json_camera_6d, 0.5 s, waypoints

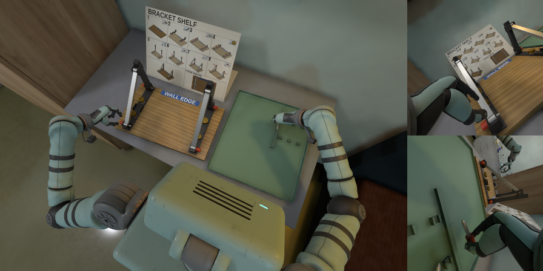R 314 -66 855, 14 -8 99, -98 -14 13, 4, tips 12 28 104, 13 52 105, 6 38 55. L -347 -66 831, 37 23 90, -36 93 -9, 13, tips 13 -22 104, 13 -57 106, 6 -37 62. Base. Camera 833, -5 -38 -92
{"right": {"position": [0.314, -0.066, 0.855], "rotation": [-0.124, 0.988, 0.093, -0.982, -0.136, 0.128], "gripper": 0.004, "thumb": [0.012, 0.028, 0.104], "index": [0.013, 0.052, 0.105], "middle": [0.006, 0.038, 0.055]}, "left": {"position": [-0.347, -0.066, 0.831], "rotation": [0.856, 0.287, -0.430, -0.357, 0.930, -0.088], "gripper": 0.013, "thumb": [0.013, -0.022, 0.104], "index": [0.013, -0.057, 0.106], "middle": [0.006, -0.037, 0.062]}, "base": [0.000, 0.000, 0.000]}

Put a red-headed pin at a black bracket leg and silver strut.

{"right": {"position": [0.209, 0.000, 0.834], "rotation": [0.123, 0.990, 0.070, -0.992, 0.122, 0.021], "gripper": 0.000, "thumb": [0.014, 0.041, 0.100], "index": [0.015, 0.039, 0.101], "middle": [0.006, 0.038, 0.053]}, "left": {"position": [-0.347, -0.066, 0.831], "rotation": [0.856, 0.287, -0.429, -0.357, 0.930, -0.089], "gripper": 0.012, "thumb": [0.013, -0.022, 0.104], "index": [0.013, -0.057, 0.106], "middle": [0.006, -0.037, 0.062]}, "base": [0.000, 0.000, 0.000]}
